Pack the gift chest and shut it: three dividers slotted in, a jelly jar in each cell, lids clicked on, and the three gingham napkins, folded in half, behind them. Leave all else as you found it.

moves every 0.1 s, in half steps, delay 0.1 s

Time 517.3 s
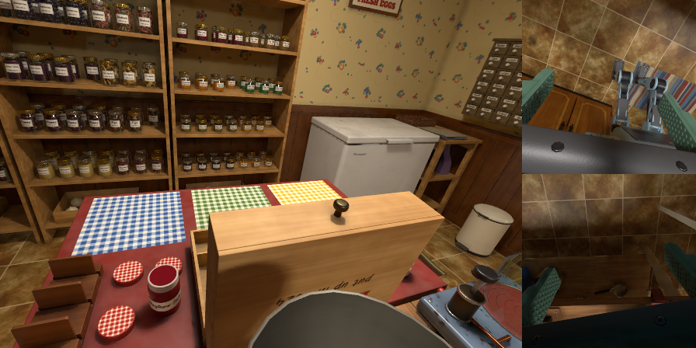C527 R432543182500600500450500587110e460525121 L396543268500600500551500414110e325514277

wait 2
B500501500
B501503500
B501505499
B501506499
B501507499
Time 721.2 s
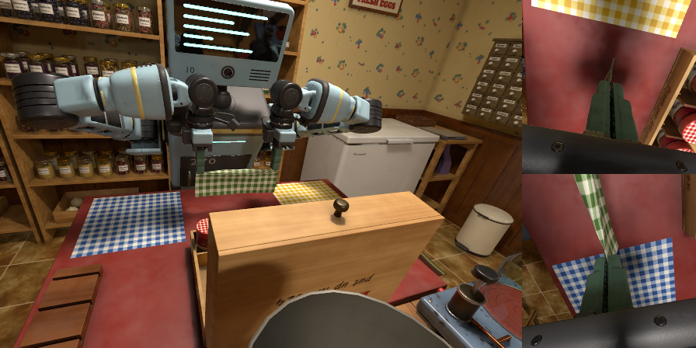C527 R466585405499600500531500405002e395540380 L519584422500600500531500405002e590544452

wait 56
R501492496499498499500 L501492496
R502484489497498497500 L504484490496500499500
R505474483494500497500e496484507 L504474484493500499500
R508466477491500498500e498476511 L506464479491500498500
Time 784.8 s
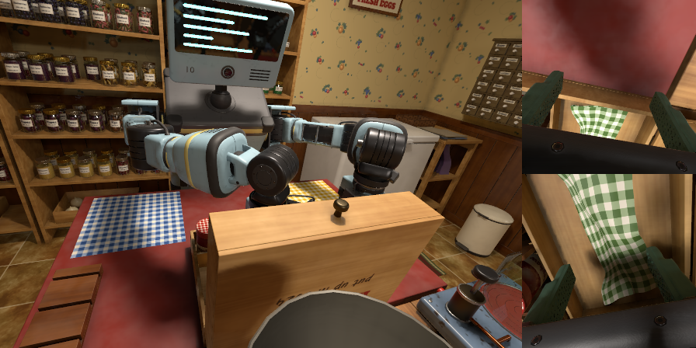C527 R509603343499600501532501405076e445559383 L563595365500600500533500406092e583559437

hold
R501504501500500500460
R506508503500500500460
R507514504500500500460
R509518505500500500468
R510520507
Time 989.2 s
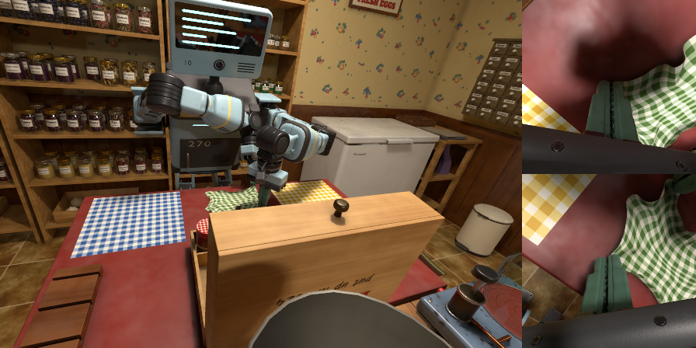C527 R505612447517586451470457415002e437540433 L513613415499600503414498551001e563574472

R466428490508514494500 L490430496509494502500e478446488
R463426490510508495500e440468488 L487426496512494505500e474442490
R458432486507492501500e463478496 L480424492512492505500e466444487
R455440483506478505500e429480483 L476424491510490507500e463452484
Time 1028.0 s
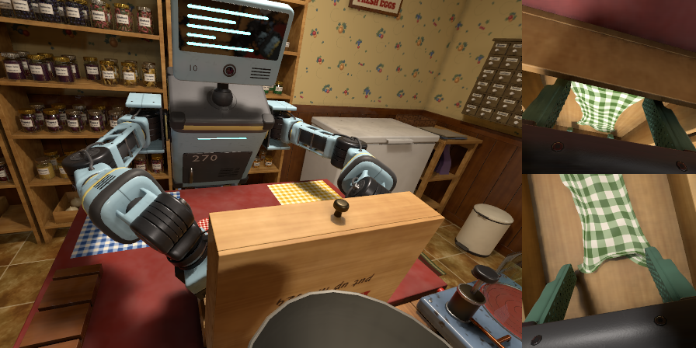C527 R496615338548586518532502405066e412577379 L538615353452586484534501406068e579572439

R532488513500498497500 L466490493
R536486514500498497500 L463488493499500501500
R535486516 L462488494
R529490513499500499500 L470492494499500501500
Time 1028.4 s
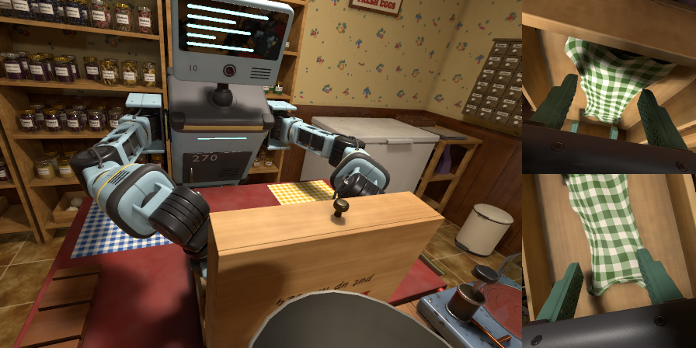C527 R503612341549585518533501406058e416576379 L530612352451585483534501406064e577571437

R519494509 L480494495
R510498504 L489498498
hold
R500500500
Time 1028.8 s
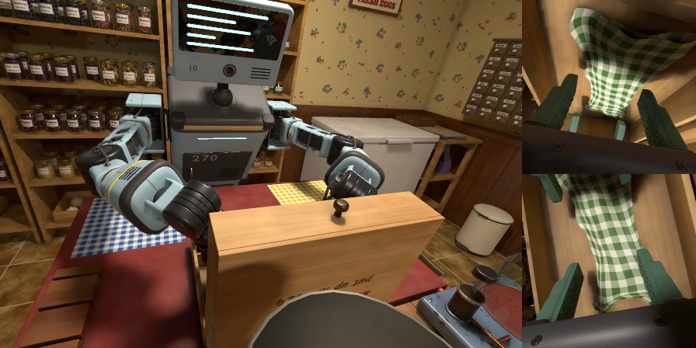C527 R506611342550585517533500406058e419575380 L526611351450585482534500406064e575570435

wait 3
R500504497501500499492 L501504499
R501508496 L500506497
R504514496 L498510496
R505516494 L500514494
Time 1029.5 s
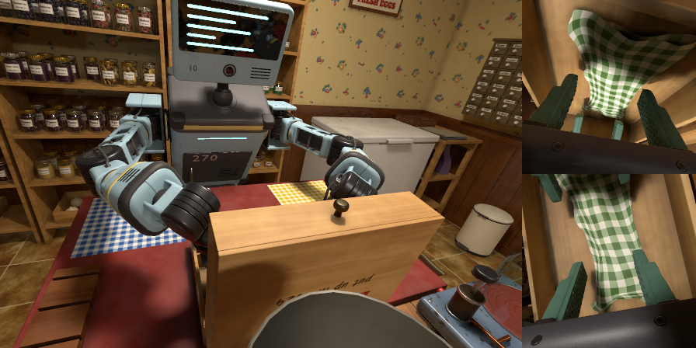C527 R506612342550585518533500406050e420576380 L526612351450585482533500406064e574571435

R504516493 L500516494500502500500
R504516493 L500516494
R504514493 L500512494
R504510496 L498508496
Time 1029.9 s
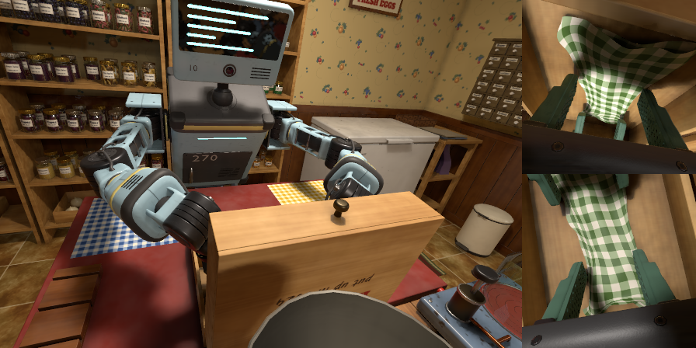C527 R507616340550585518533500406050e422577380 L526615349450585483533500405064e573573434

R501506499499500499500
R500502500 L500502500500500500497
L500500500500500500508
hold
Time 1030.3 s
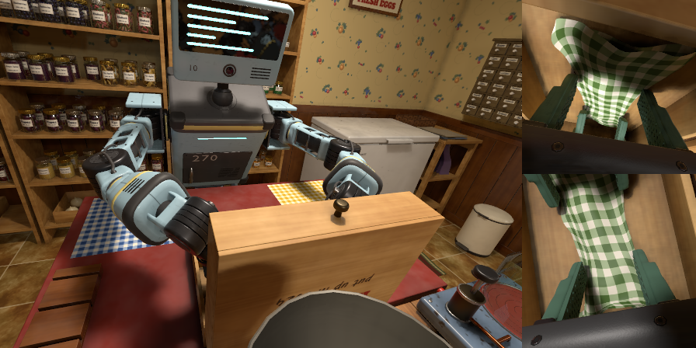C527 R508617340551585517533500406050e422578380 L526616349450585483533500405062e572573434

hold
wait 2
R500504500 L500504500
R500508500 L500508500
R500510500 L500512500
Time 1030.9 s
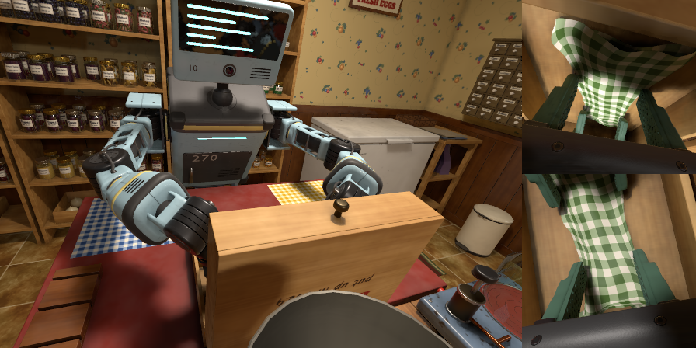C527 R508617340551584517533500406050e422578380 L526616349450585483533500405062e572573434

R500508500 L500514500
R500510500 L500516500
R500512497
R500514497501500501500
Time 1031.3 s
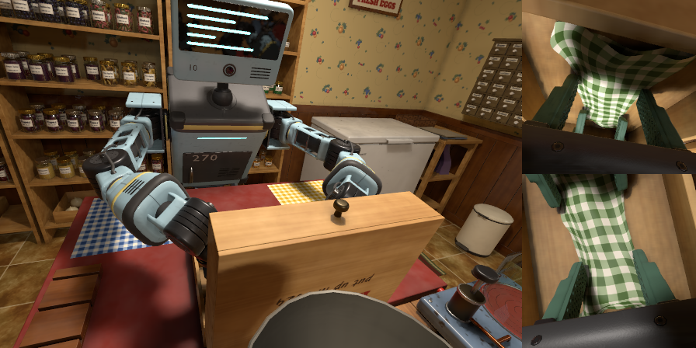C527 R508617340551584517533499406050e422578380 L526617349450585482533499405062e572574434

R500516500 L500518500
hold
hold
hold
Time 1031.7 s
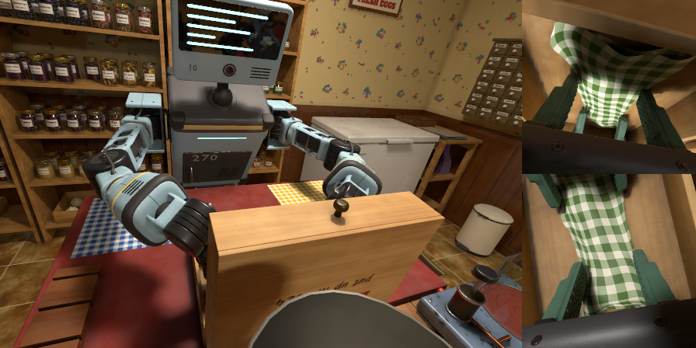C527 R508617340551584517533499406050e422578380 L526617349449584482533499405062e573574434

hold
L500518500501500499500
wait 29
L501518499
R500518497500500503511 L501518499501500499508
hold
R499518499
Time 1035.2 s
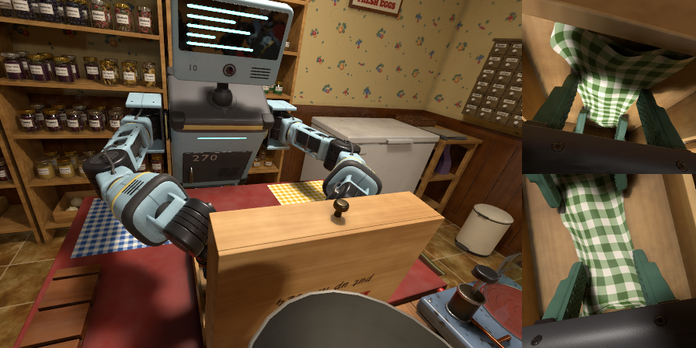C527 R508617340551584517533499406050e422578380 L526617349449584482533499405063e573574434

hold
hold
R499518501 L501520501
hold
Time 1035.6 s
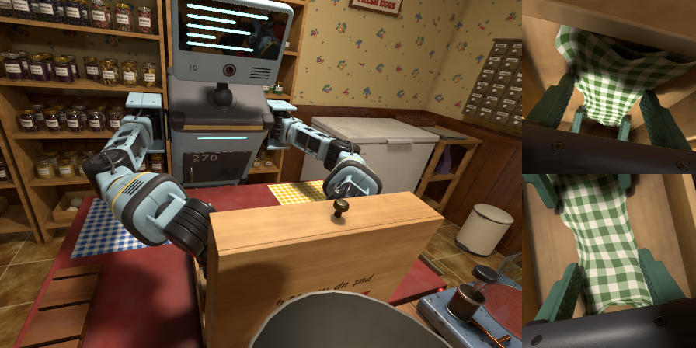C527 R508617340551584517533499406060e422578380 L526617349449584482533499406069e573574434

R497518500 L501518501
hold
R497518500
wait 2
R497518500500500503511 L503518500503500497508
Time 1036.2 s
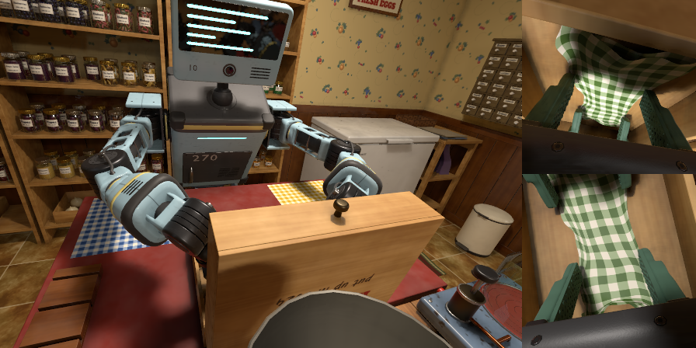C527 R508617340552584517533499406060e421579380 L526617349449584482533499406070e573574434

hold
R497518500
R497518500 L503520500
hold
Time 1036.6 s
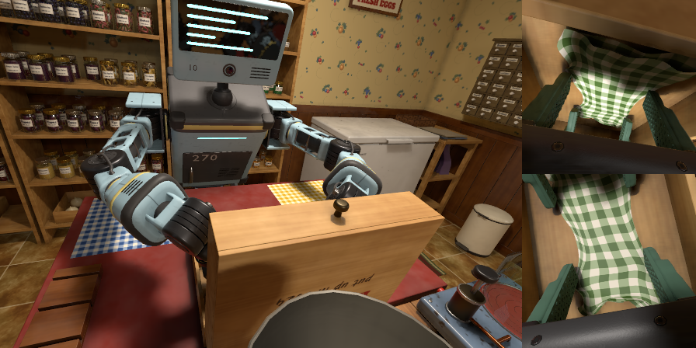C527 R507617341552584517533499406070e421579380 L526617349449584482533500406077e573574434

R496520499502500504500 L504518501
hold
R496520499 L503518500
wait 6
R496520499502500504512 L503518500501500499509
hold
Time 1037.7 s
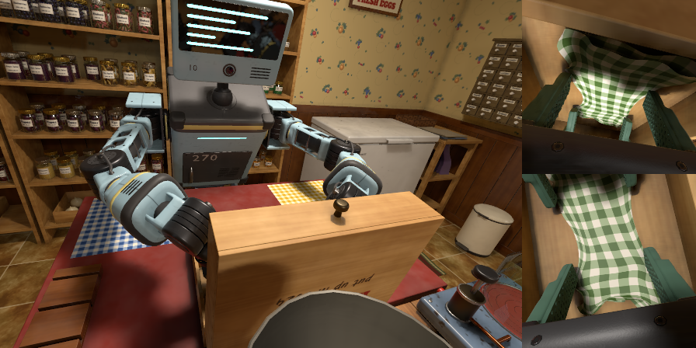C527 R507617341552584518533500406071e421579380 L526617349449584482533500406077e573574434

R496518499
hold
L503520500
R494520497 L504520501
hold
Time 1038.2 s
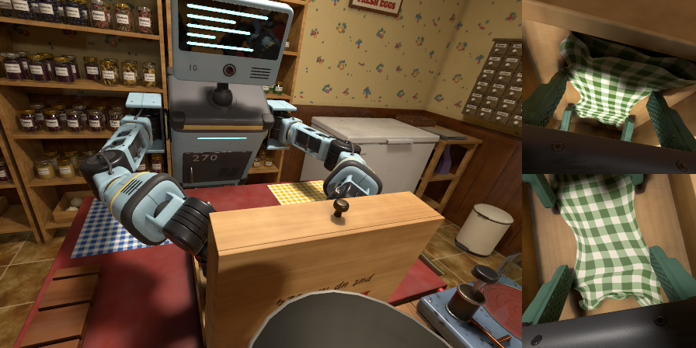C527 R507617341552584518533500406082e420579380 L526617349449584482533499406085e573574434

R494518497 L504518501
R493518499
hold
hold
